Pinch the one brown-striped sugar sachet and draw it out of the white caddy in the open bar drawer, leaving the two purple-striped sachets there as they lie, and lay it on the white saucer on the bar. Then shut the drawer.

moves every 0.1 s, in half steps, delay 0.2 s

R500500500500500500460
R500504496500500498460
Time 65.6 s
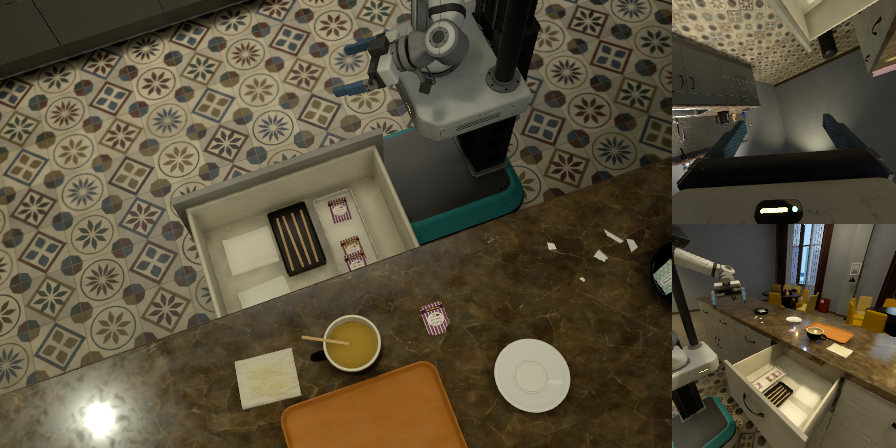C565 R483813486411544510481485403110e538768570

R499514490498502496460
R498530478495506494460
R498546464493508489462
R497564452488510483500
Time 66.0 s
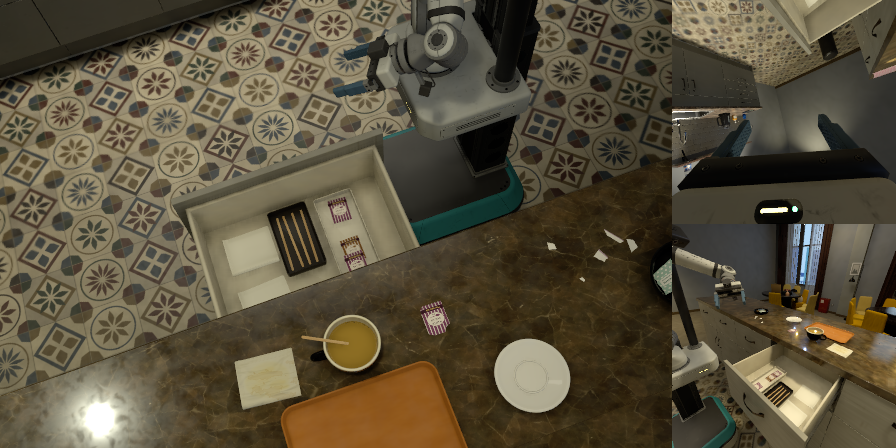C565 R483818482413548512478483404083e538768567

R496580442484514478500
R495588434479518472500
R497592432479520468500
R499592434476522466500
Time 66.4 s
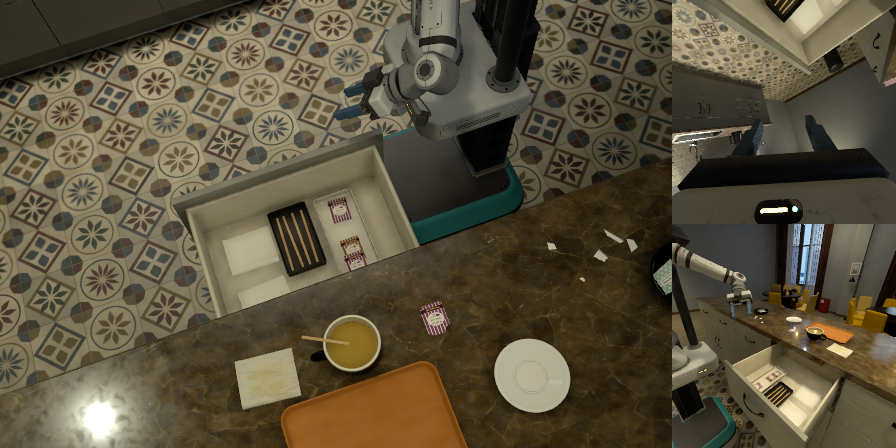C565 R482835469425564514463476410059e537769551

R499592434474522466500
R501594436474522465500
R502596439472524463500
R500598446472524461500
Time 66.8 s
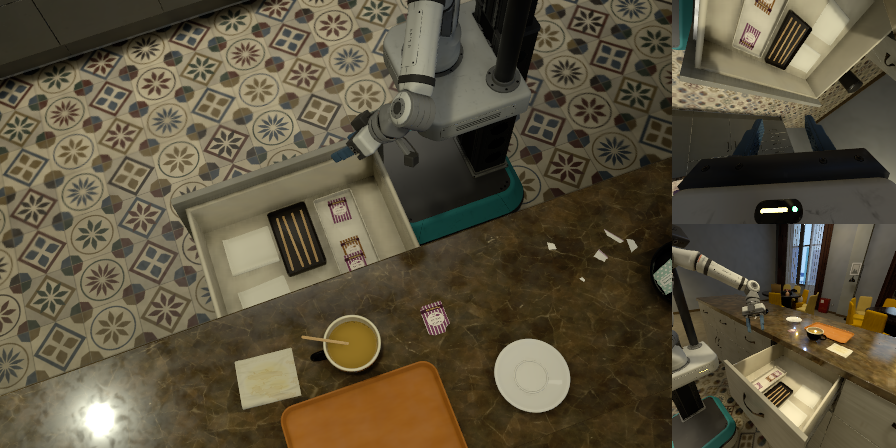C565 R482853456443581512445473421059e532773535

R501600452472524461500
R502604458472526461500
R502604464472524461500
R503606472472522463500
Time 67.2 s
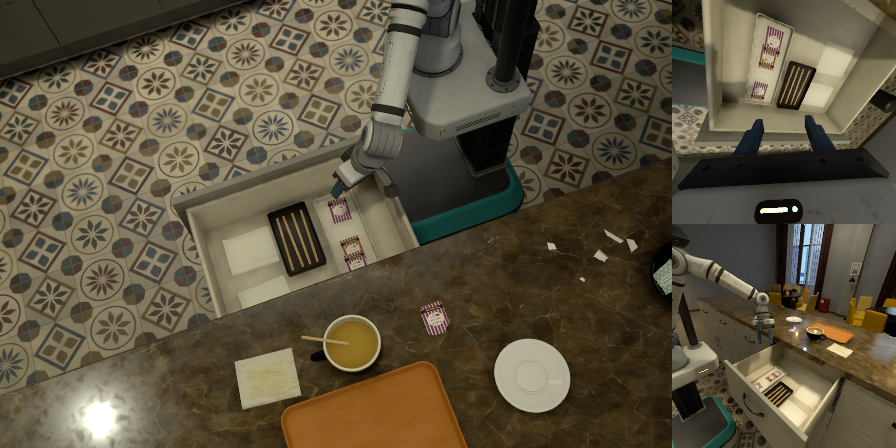C565 R482879445474597500422479442059e524779524

R502606480474522465500
R501608488477522468500
R499606494479520470500
R500596500481516476500
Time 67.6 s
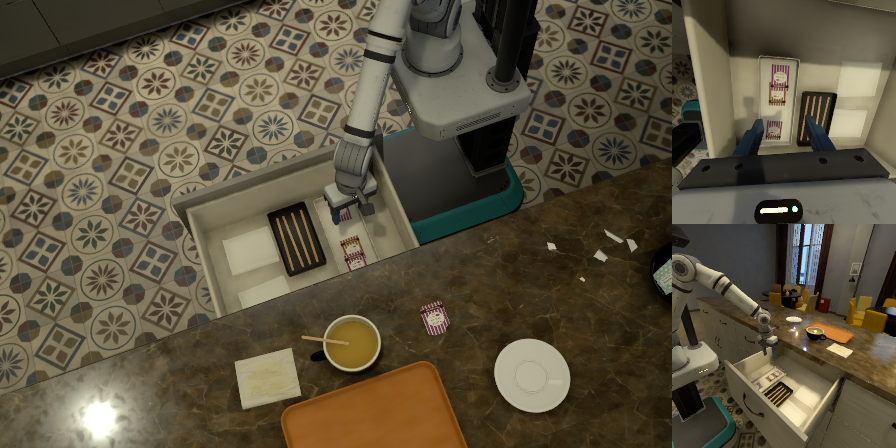C565 R482899440495599486410489457059e515785517

R500580502486512481500
R500558502491506487500
R500536500493504493500
R500518500
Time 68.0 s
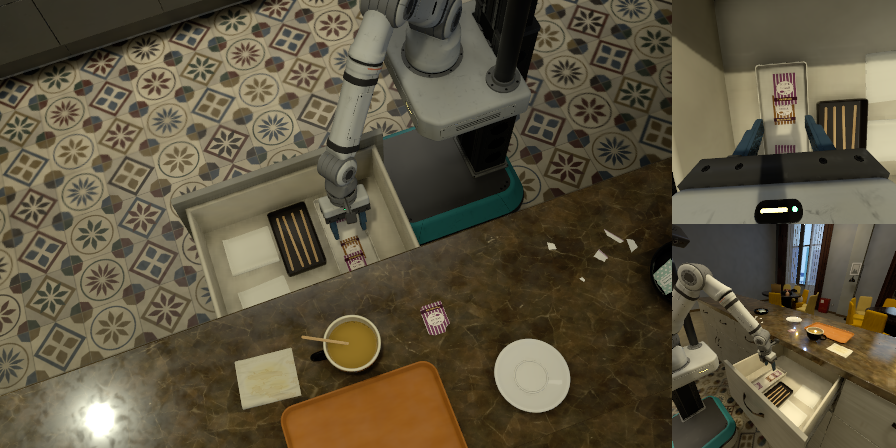C565 R482917440508597475406499466059e507792511

R500506502
R502502502
hold
hold
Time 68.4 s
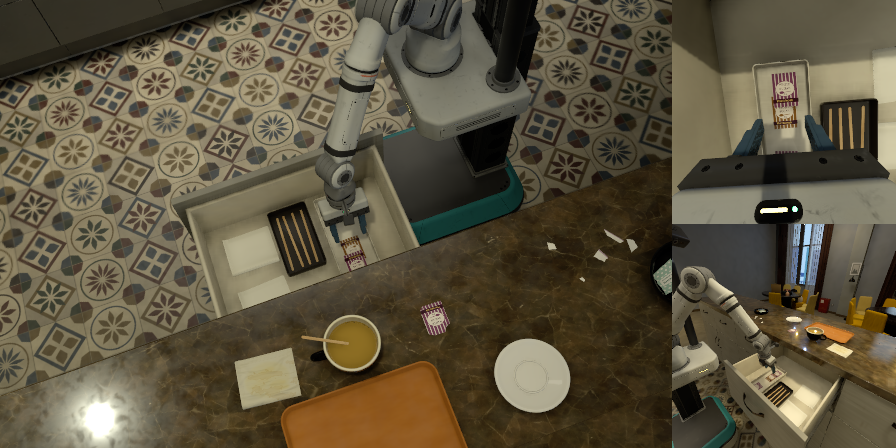C565 R482920440509596474406500467059e506793510

R500502500
R500508500502500500500
R500514500504500502500
R500526498510500503500
R500534498517500504500
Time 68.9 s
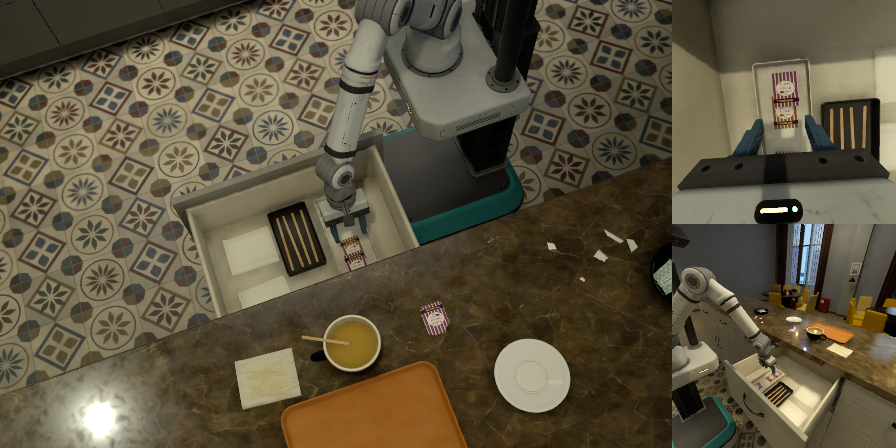C565 R482921440509597475406500467059e506794508

R500542500519500506500
R500542500519500508500
R500538500517500506500
R502532498513500505500
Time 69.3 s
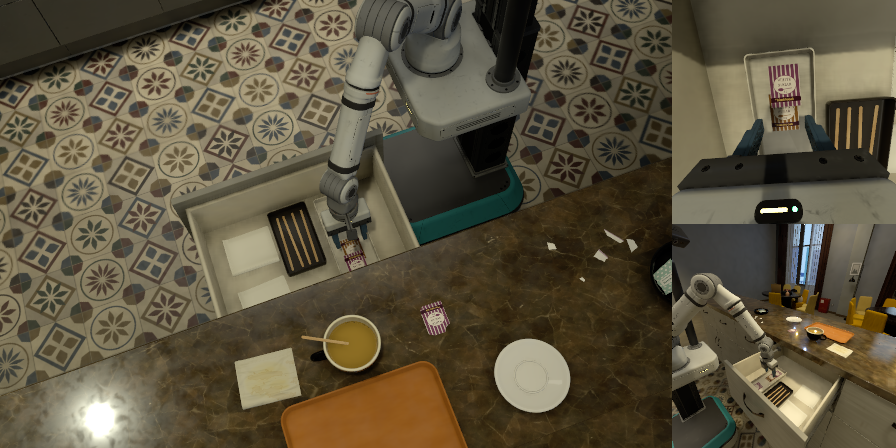C565 R482931440504599490406500467059e506801501

R502526498
R502520498
R500516498500500500500
R500514498
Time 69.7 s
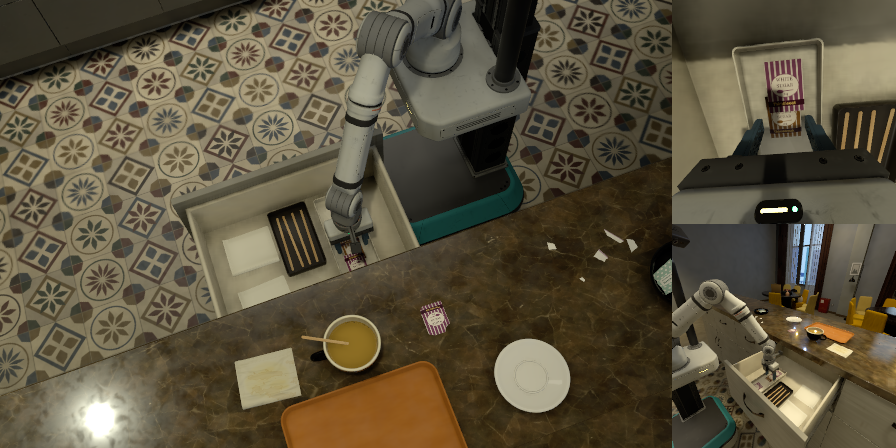C565 R482936439502600494406500467059e505805497

hold
R500502500
hold
R502502500500500500479
hold
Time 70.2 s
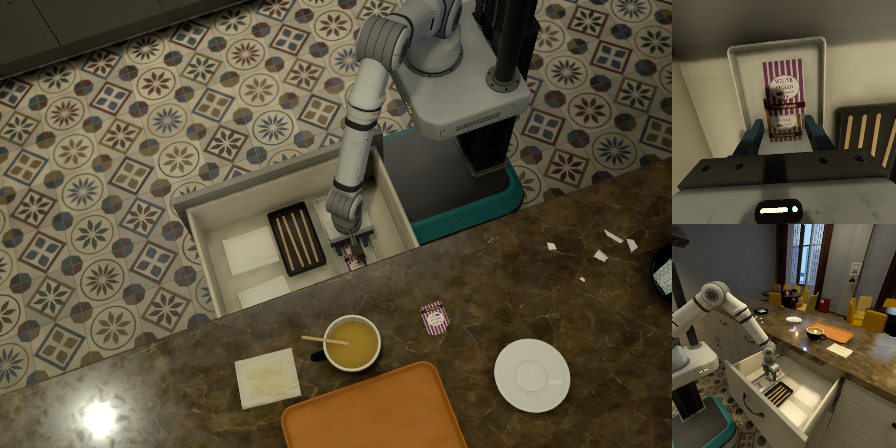C565 R482937439502600494406500467059e505807496

hold
R500502502
hold
hold
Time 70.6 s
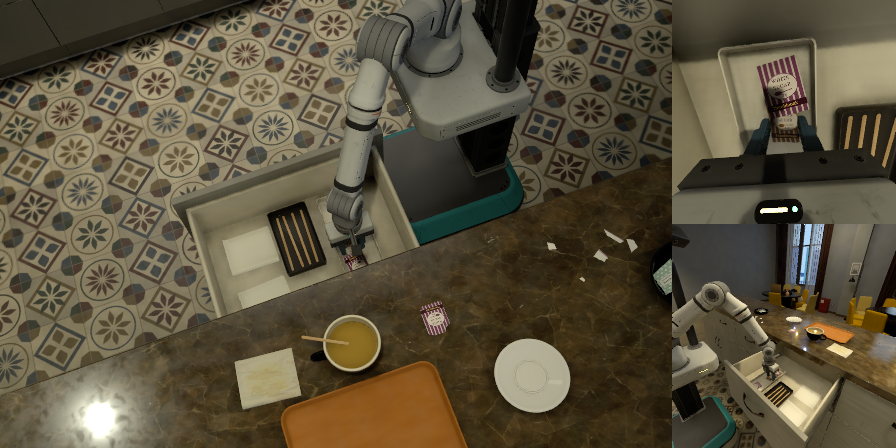C565 R482937439502600494406500467038e505807496

hold
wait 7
R500496502508500501500
R500492502519498504500
R502490498525498507500
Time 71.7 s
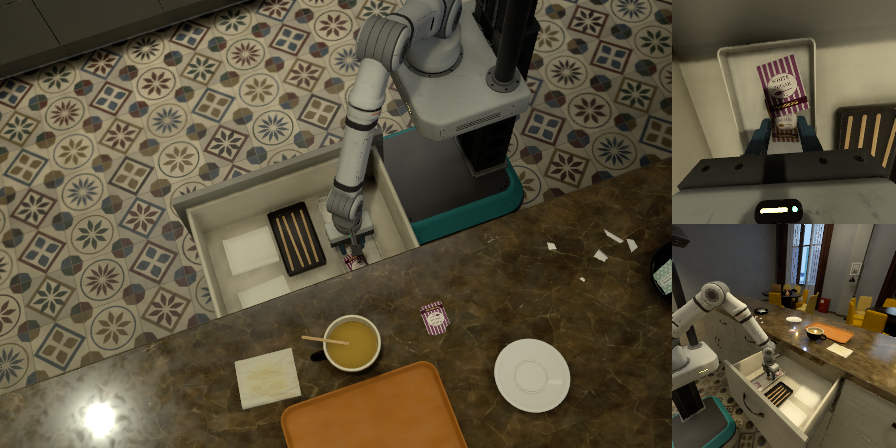C565 R482937439502600496406500467038e506807496

R502488498529500509500
R500488500533500511500
R500488502532500513500
R497492508523500510500
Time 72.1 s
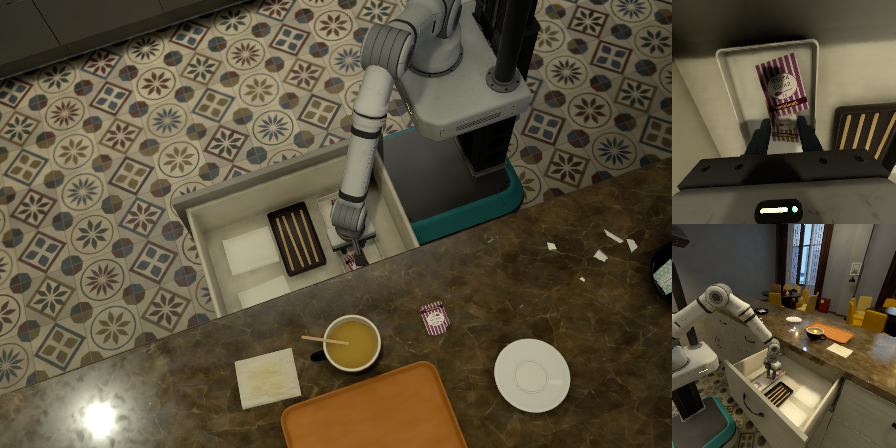C565 R482935439495598517406501466038e509812491

R494492519515500506500
R489494527508500503500
R489496531
R491490527496500498500
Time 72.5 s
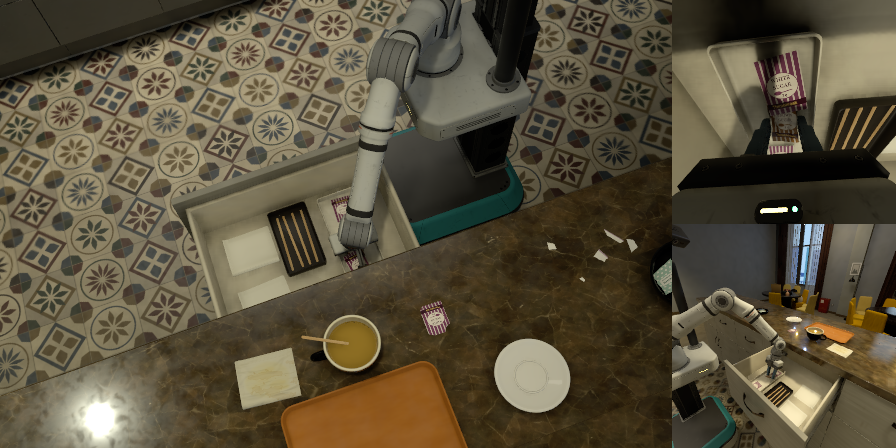C565 R481933443490595530406500467038e510814489

R492480521492500497500
R497470510487500495500
R500464500485500494500
R501456494479500492500
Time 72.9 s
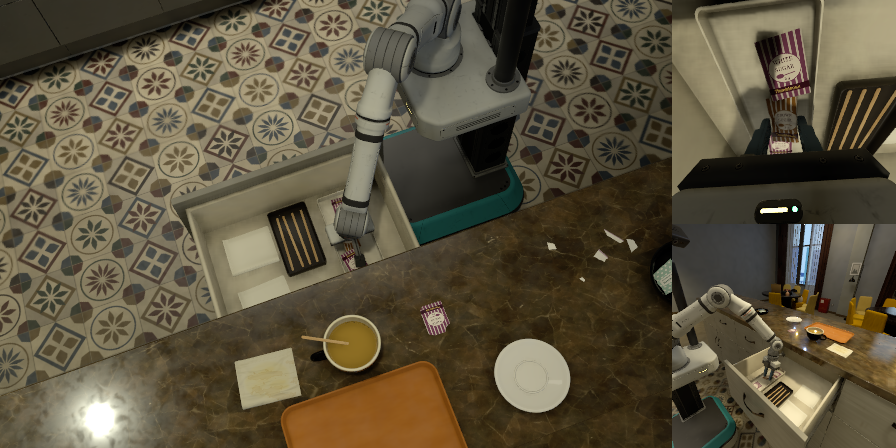C565 R479929447492597524406501467038e509807494

R503452492473500491500
R503448492469500489500
R503448492467500487500
R503448490465500488500
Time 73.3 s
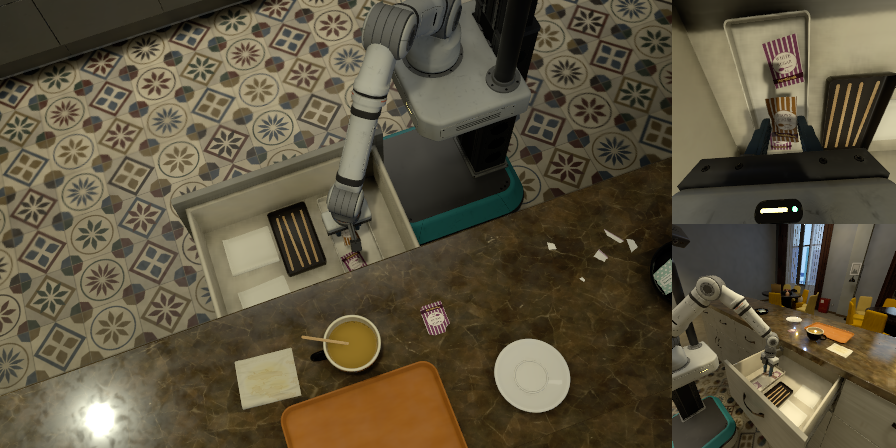C565 R480919446498600506406500466038e509797504

R503446492467502487500
R501448492471502489500
R501454492477500492500
R502466496485500494500
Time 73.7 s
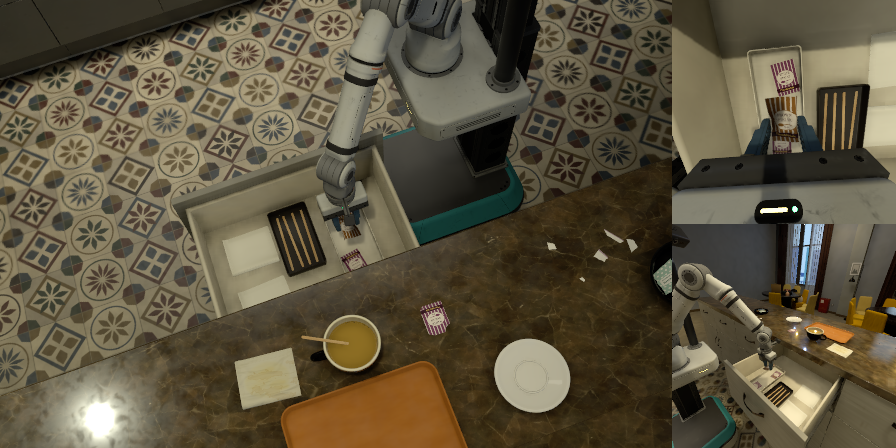C565 R480908444507598481406500467038e509788515

R502476498489500495500
hold
hold
R500500500
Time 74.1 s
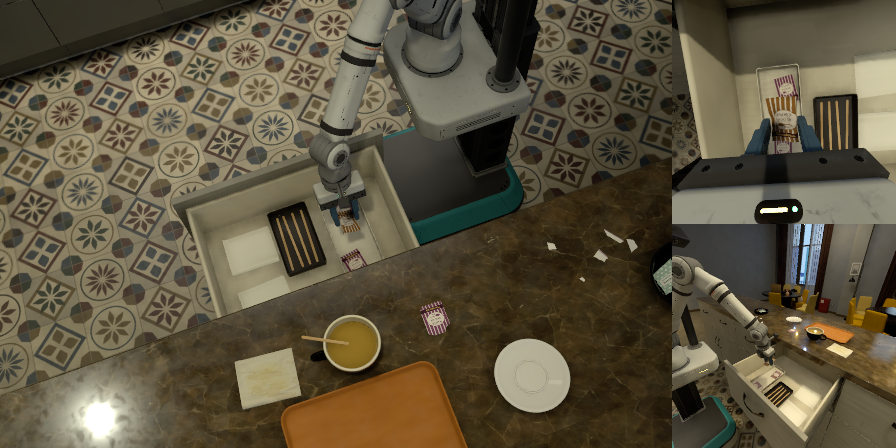C565 R480903443510596473406501466038e510785520

hold
R500498500
R504490498
R508478495
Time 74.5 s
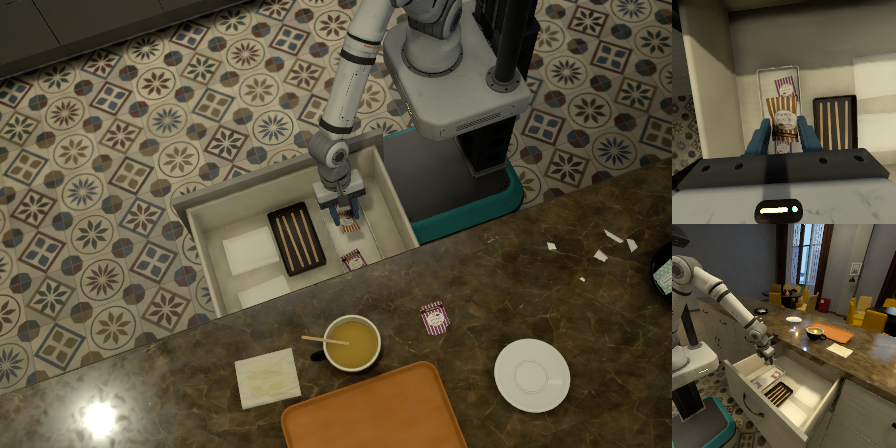C565 R480902443510596473406501466038e510785520

R513456493498500500500
R519434488496502498500
R524414483494502499500
R532404477492502499500
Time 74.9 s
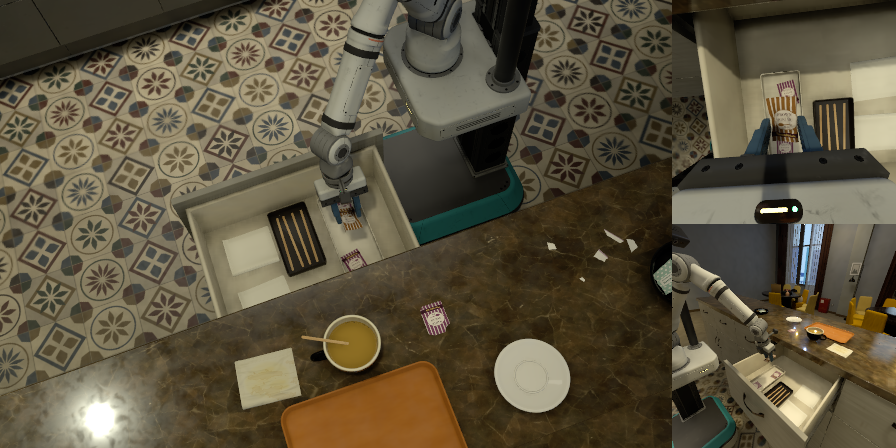C565 R483893441511595471406501467038e513782523

R541404468492504497500
R550410457492504497500
R558424444490504497500
R568440435488504497500
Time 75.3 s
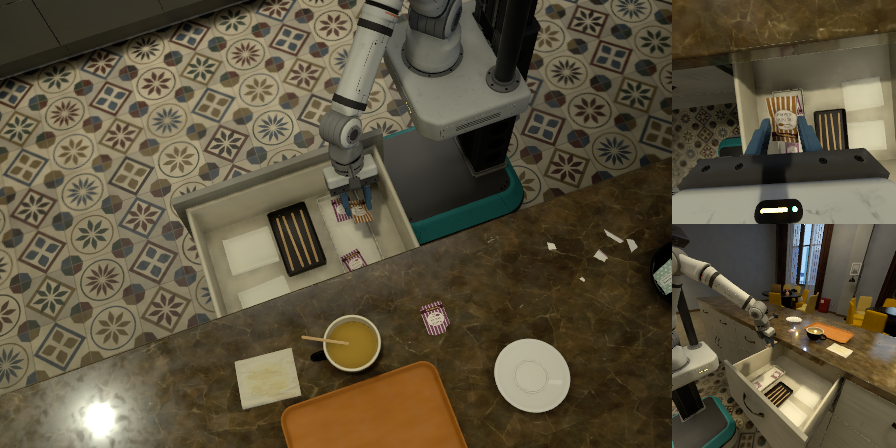C565 R493871433511593464405500470038e520777530

R573460426488506497500
R576476420487506495500
R578492417487504495500
R576500418488504497500
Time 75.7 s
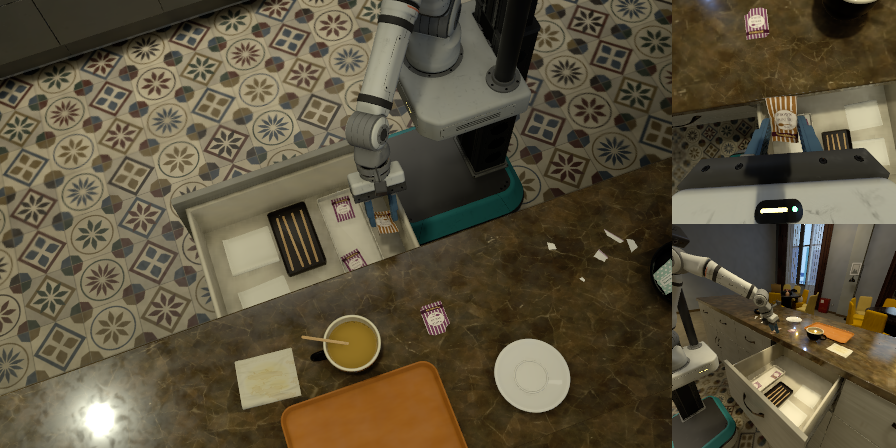C565 R507863419511590457404499473038e526777527

R576506418490504497500
R576508416490504497500
R576508416488504497500
R578506417488504497500
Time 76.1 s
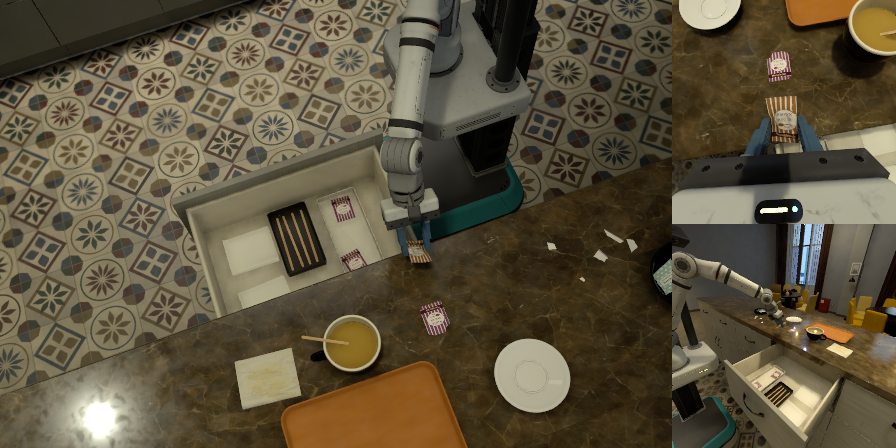C565 R526864398512585449403499477038e530782517

R578506417490504497500
R576508418490504497500
R576508416490504497500
R576508418490502497500
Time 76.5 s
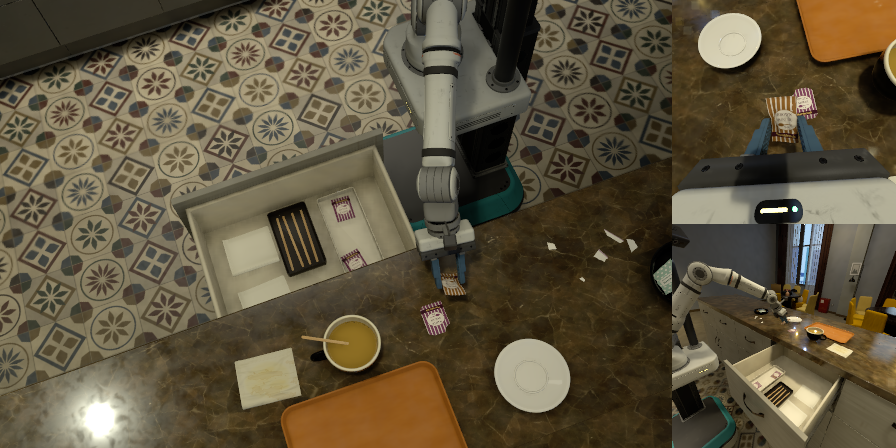C565 R540866383512581443402500480038e536790505

R576508418490502499500
R576508418490504499500
R576506418492504497500
R574506420492502497500
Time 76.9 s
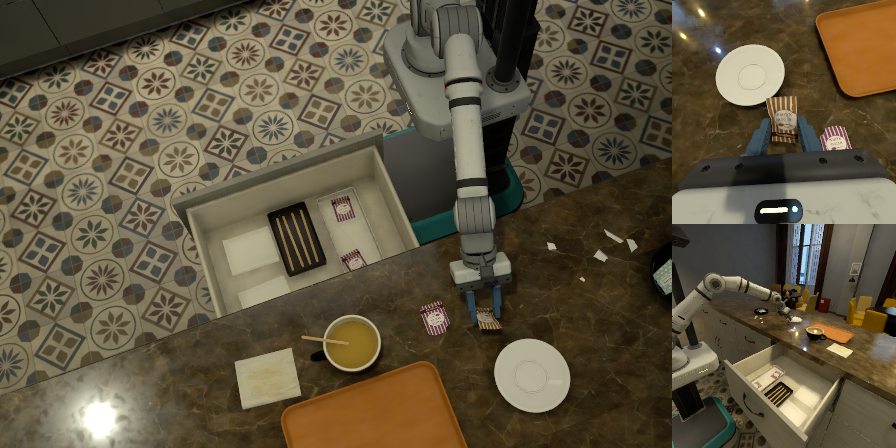C565 R557867365511577437402499482038e544803492

R563508429492502499500
R552506440
R536502458
R522502476496500498500
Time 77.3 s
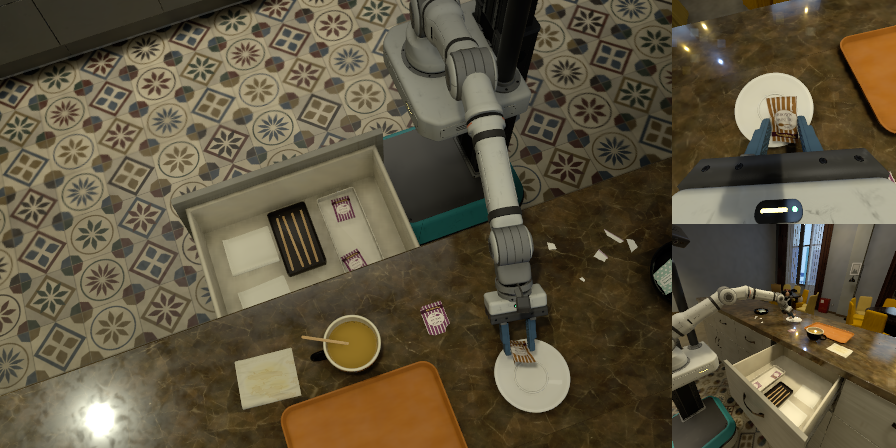C565 R572869348511574434401500484038e551822480

R509498489
hold
R500498500500500500500
hold
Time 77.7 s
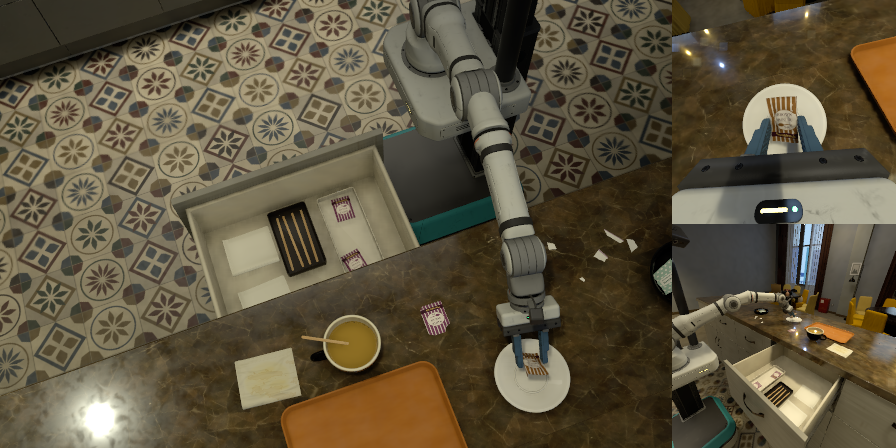C565 R574869346511573433401500484038e553828477

hold
R500500500
hold
R500504498
R500508498
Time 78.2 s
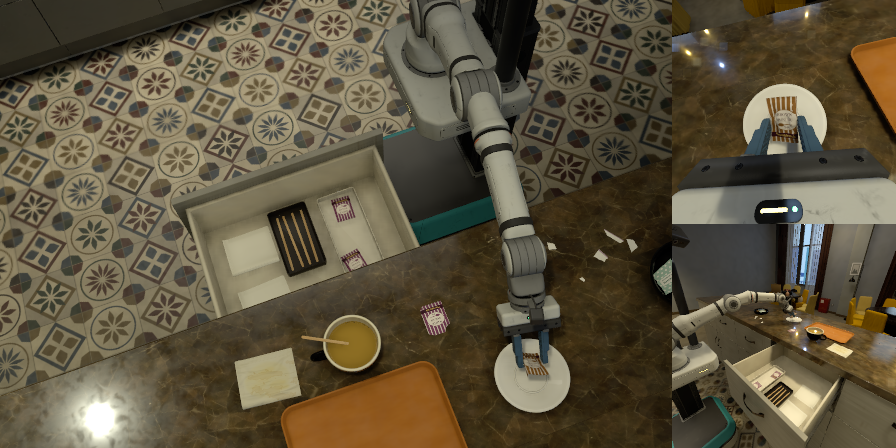C565 R574869346511573433401500484038e553828477

R502518496
R501528492
R503532492
R502528496
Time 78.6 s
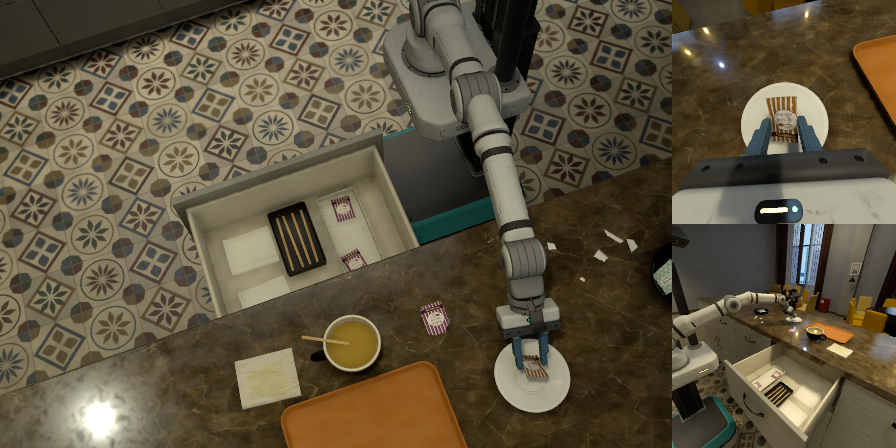C565 R574874345511573433401500484038e553831476

R500520500
R500516500
R500512498500502500521
R500506500
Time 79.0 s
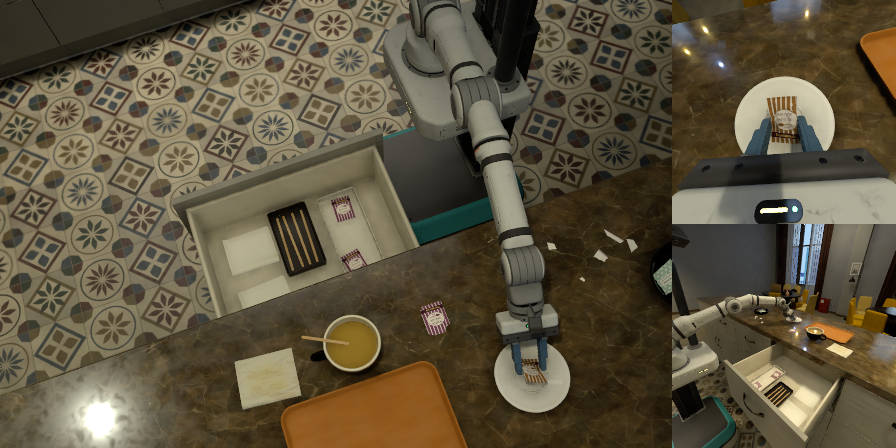C565 R574878344511573433401500484038e553833476

hold
hold
hold
hold
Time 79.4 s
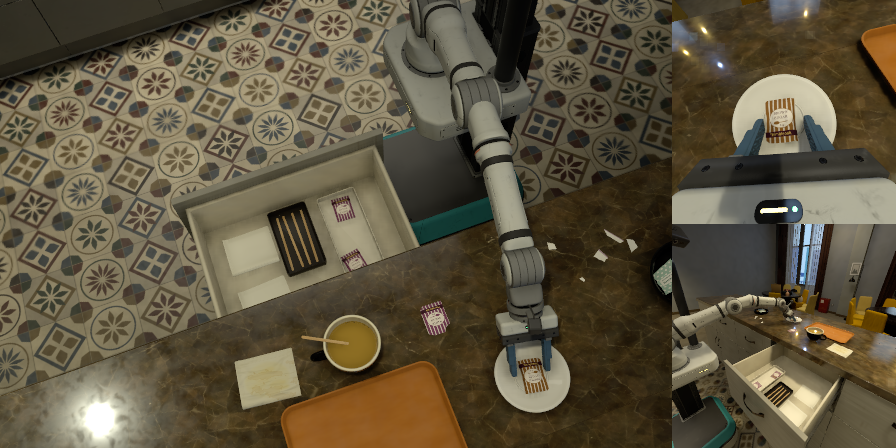C565 R574878344510573433401500485059e553833476

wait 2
R498490502
R498478502
R497458506
R495444511
R488438521
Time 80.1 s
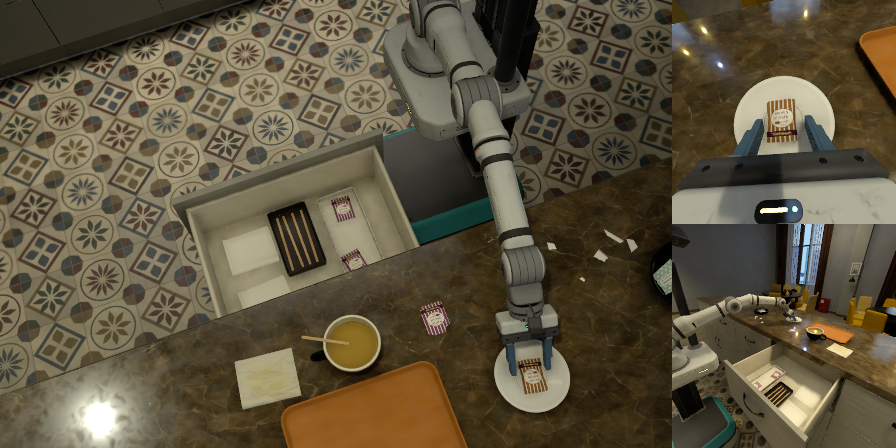C565 R574876345510573433401500485059e553831476

R479444532
R465462550502498502500
R453482567
R442498580504498502500
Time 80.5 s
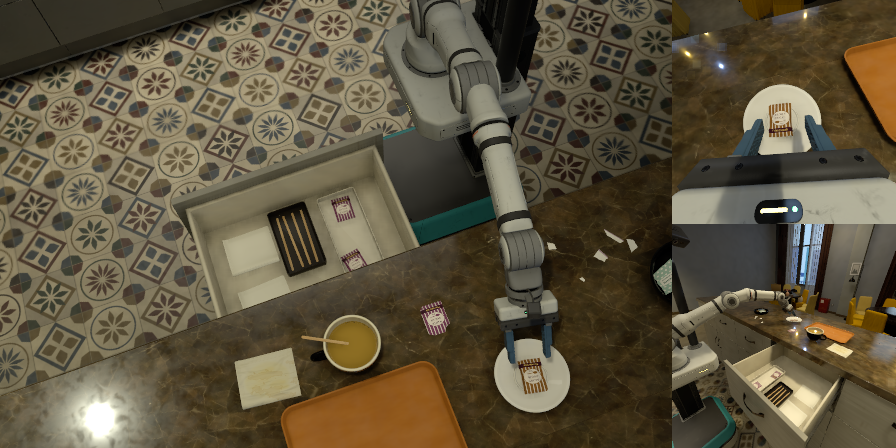C565 R571863350511573433401500485059e550816483

R437506585504498500500
R435510587506498501500
R435510589506498501500
R437510589506496501500
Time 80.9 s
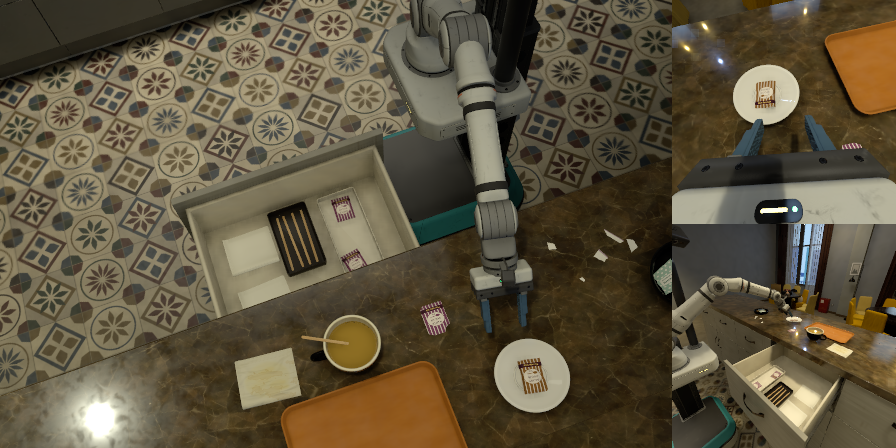C565 R558863367511575434401500483059e543797498

R435510587506496501500
R435510587506498501500
R435510587506498501500
R437510589506496501500
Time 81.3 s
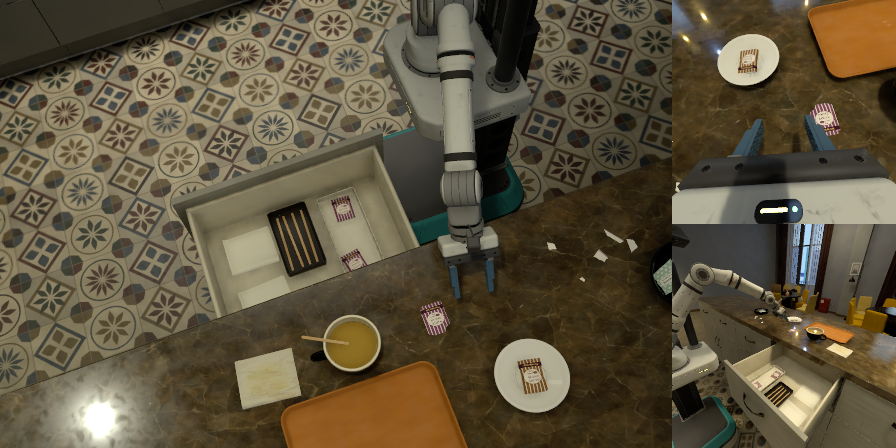C565 R544865386512577437402499480059e537785512

R435510587506496501500
R435510587506496501500
R437510587508496501500
R437510587508496503500
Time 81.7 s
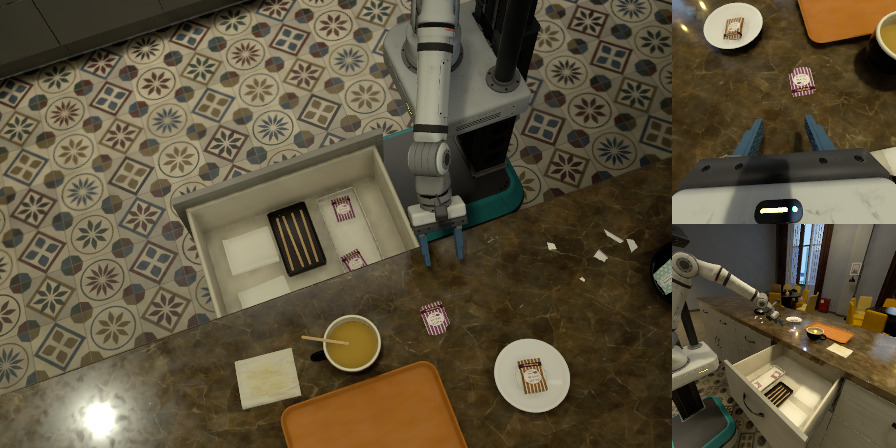C565 R530867405513579441402499478059e532778524

R435510587
R435510587506498501500
R437510587508496501500
R437510587508496501500
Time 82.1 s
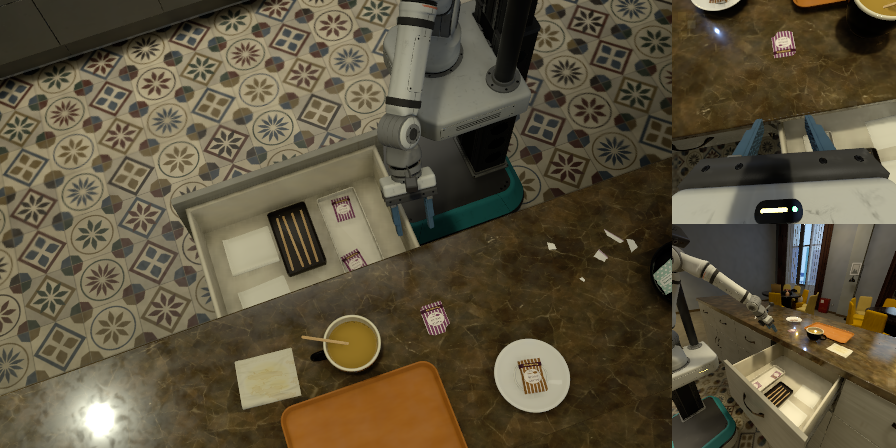C565 R514870427513582445403499475059e529773536

R435510587506496501500
R435508587506496501500
R435510587506498503500
R437510585506498503500
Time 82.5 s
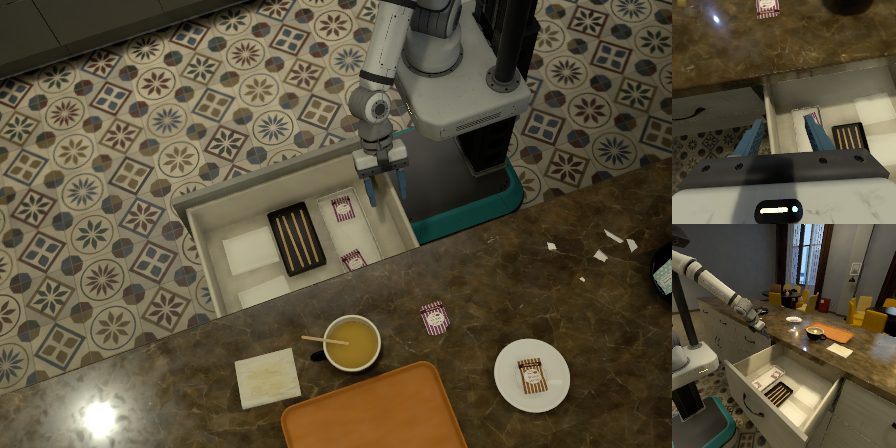C565 R500872446515585449404500472059e527771546

R437508587506496501500
R435510587506496501500
R433510586506498501500
R435510585506498501500
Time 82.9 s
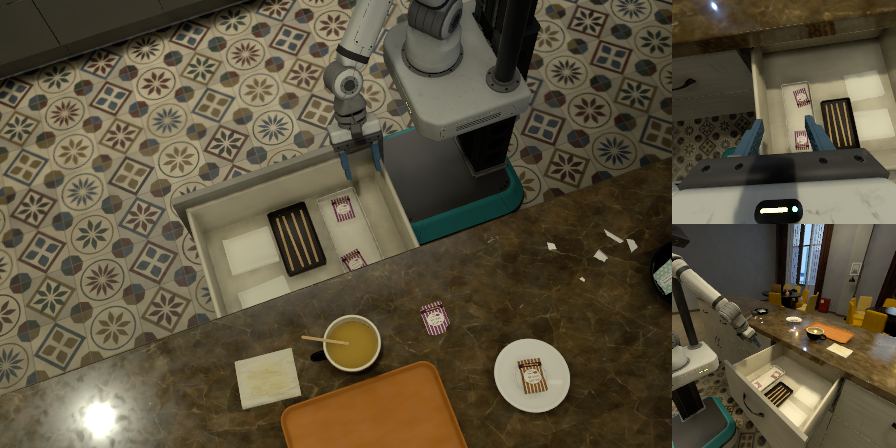C565 R488873463515586452405499470059e526770553

R435510585506498501500
R435512587506496501500
R434518583506496501500
R441534573
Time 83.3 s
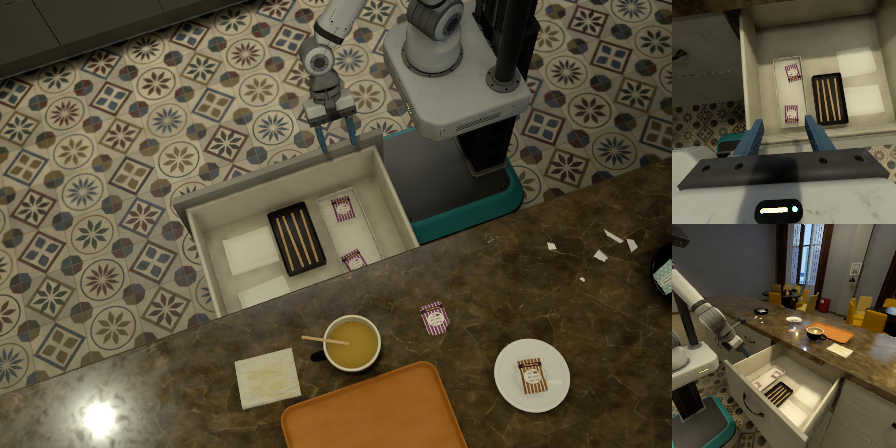C565 R473876484515588456405500468059e523769557

R450550558504498502500
R464568536504500502500
R478580516
R492580501502500502500
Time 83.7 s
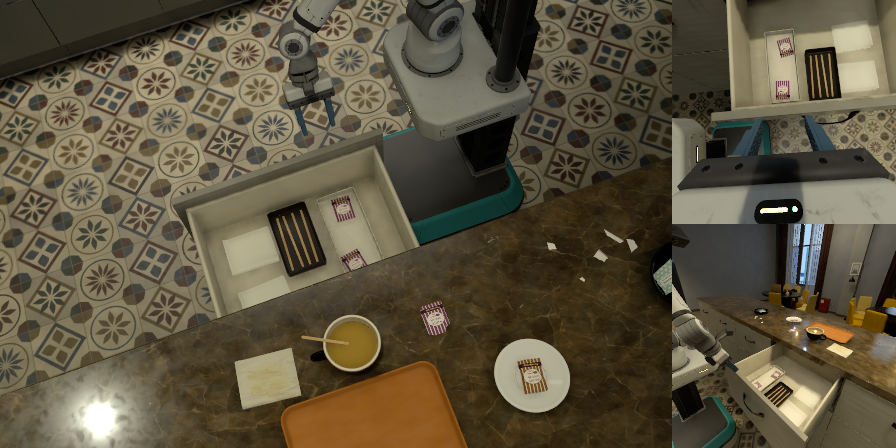C565 R462886497515589458406500466059e514772555

R501570492
R503548490
R501528492
R502512496
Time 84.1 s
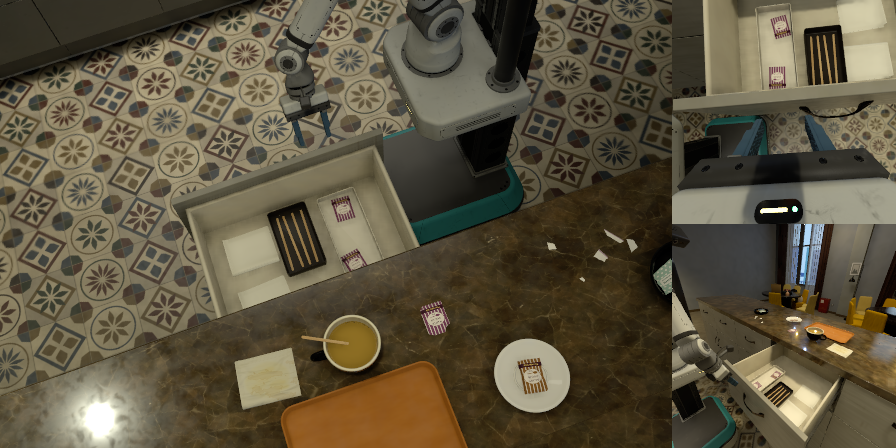C565 R461900496515590459406500466059e504776549

hold
hold
hold
R503500494
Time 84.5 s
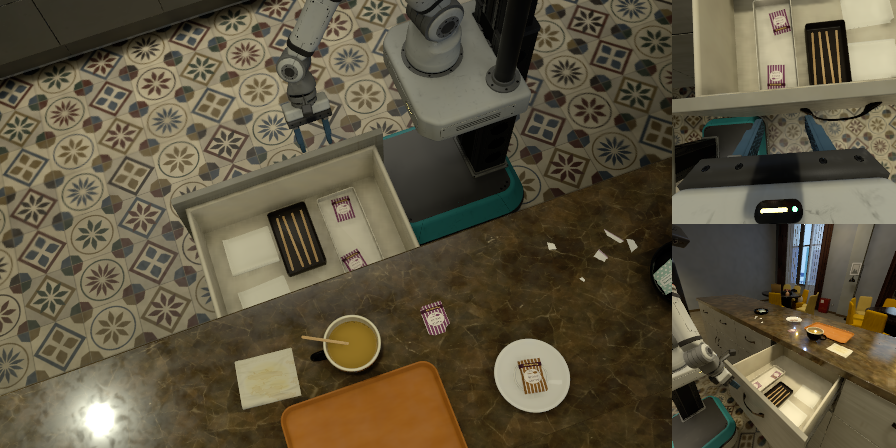C565 R461903495514590459406500466059e503776548

R506500485
R511500475
R515500466
R519500454
R524500437
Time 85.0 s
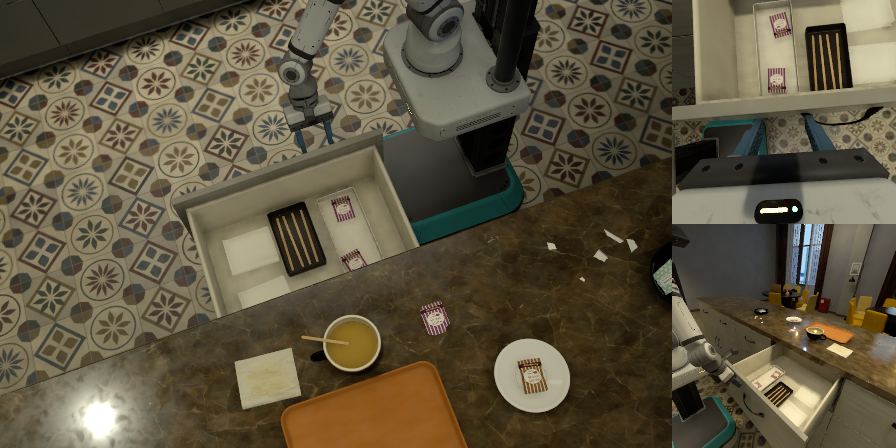C565 R464903490514590459406500466058e503777546

R530500420
R533500410
R536500404
R536500400
